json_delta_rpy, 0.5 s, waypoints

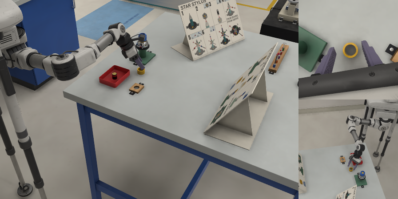R 734 -308 56, 42 -27 -87, -53 -85 0, 58. Base. Camera -259 -1387 978, 55 56 -62, 72 -70 1

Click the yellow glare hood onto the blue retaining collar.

{"arm": {"position": {"x": -1.6, "y": -1.2, "z": -37.5}, "rotation": {"roll": 0.1, "pitch": 0.1, "yaw": 0.2}}}
